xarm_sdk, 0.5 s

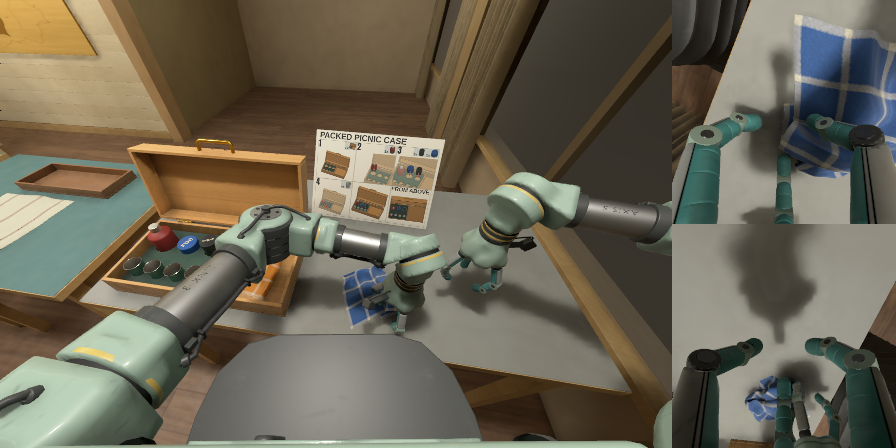R 396 -317 909, 0 1 -100, -88 47 0, 56, tips 0 -36 147, 31 18 147, -31 18 146. L 344 -154 826, 0 0 -100, 60 80 0, 58, tips 0 37 146, 32 -19 146, -32 -18 146. Base. Head 0 46. Camera 106 -4 1392, 69 0 -72, -1 -100 0
right.set_servo_cartesian([396.2, -317.2, 909.0, 179.9, 0.3, -118.0])
right.set_gripper_position(332)
right.move_thumb(0.0, -35.9, 146.8)
right.move_index(30.9, 17.7, 146.6)
right.move_middle(-31.0, 17.9, 146.5)
left.set_servo_cartesian([344.2, -154.1, 825.8, -179.9, 0.1, 142.9])
left.set_gripper_position(345)
left.move_thumb(0.0, 37.1, 146.1)
left.move_index(31.7, -18.5, 146.0)
left.move_middle(-31.7, -18.4, 146.1)
base.move(0.0, 0.0, 0.0)
head.move(-0.4, 45.8)

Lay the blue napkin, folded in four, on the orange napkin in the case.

right.set_servo_cartesian([396.2, -317.1, 909.0, 179.9, 0.3, -118.0])
right.move_thumb(0.0, -36.0, 146.8)
right.move_index(31.1, 17.7, 146.5)
right.move_middle(-31.6, 17.8, 146.5)
left.set_servo_cartesian([347.3, -155.1, 826.1, -179.8, 0.0, 142.9])
left.set_gripper_position(282)
left.move_thumb(0.0, 33.8, 146.8)
left.move_index(27.8, -15.8, 146.7)
left.move_middle(-27.7, -15.7, 146.8)
base.move(-0.1, 0.1, 0.0)
